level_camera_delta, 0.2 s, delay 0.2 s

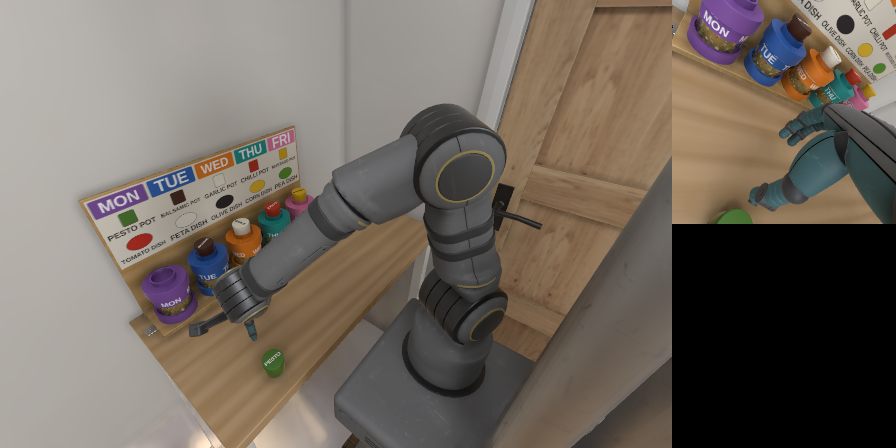R -175 506 386, -1 100 1, -26 -1 96, 61, tips 13 3 105, 18 76 105, 4 76 105. Base. Camera 1486, -1 58 82, 100 2 0

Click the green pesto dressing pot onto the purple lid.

R535539453500500499499t500499500i500500500m500500500 B500500500
